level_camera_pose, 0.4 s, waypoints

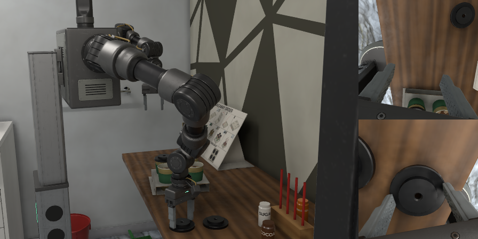R 0 590 1240, 0 100 0, -70 0 -72, 74. L -131 331 1965, 0 100 0, 100 0 1, 70. Base. Camera 614, 0 20 98, 100 1 0
R500648560500600500430500428074 L467583741500600500600500501070 B500500500

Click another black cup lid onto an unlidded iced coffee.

R500648560500600500430500428044
